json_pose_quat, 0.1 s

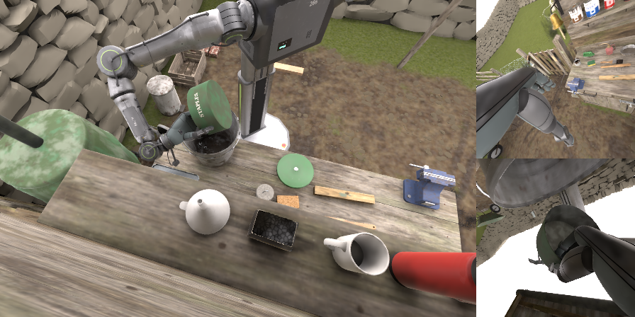R 313 -491 422, 53 74 42, -72 65 -24, 0, tips 20 48 147, 25 63 148, 4 61 148, -16 60 145, -33 70 129. L 449 406 741, 0 0 -100, -100 0 0, 114, tips 18 13 147, 25 -124 148, 5 -124 149, -15 -125 145, -33 -123 122. Camera 738 -604 1109, -35 19 -92, 48 87 -1
{"right": {"position": [0.313, -0.491, 0.422], "rotation": [0.794, -0.307, 0.441, 0.284], "gripper": 0.000, "thumb": [0.020, 0.048, 0.147], "index": [0.025, 0.063, 0.148], "middle": [0.004, 0.061, 0.148], "ring": [-0.016, 0.060, 0.145], "little": [-0.033, 0.070, 0.129]}, "left": {"position": [0.449, 0.406, 0.741], "rotation": [0.000, -0.706, 0.708, 0.001], "gripper": 0.114, "thumb": [0.018, 0.013, 0.147], "index": [0.025, -0.124, 0.148], "middle": [0.005, -0.124, 0.149], "ring": [-0.015, -0.125, 0.145], "little": [-0.033, -0.123, 0.122]}}

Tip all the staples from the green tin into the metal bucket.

{"right": {"position": [0.307, -0.497, 0.434], "rotation": [0.840, -0.279, 0.367, 0.287], "thumb": [0.014, 0.087, 0.124], "index": [0.023, 0.038, 0.135], "middle": [0.006, 0.050, 0.142], "ring": [-0.013, 0.049, 0.139], "little": [-0.033, 0.069, 0.129]}, "left": {"rotation": [0.001, -0.706, 0.708, 0.001]}}
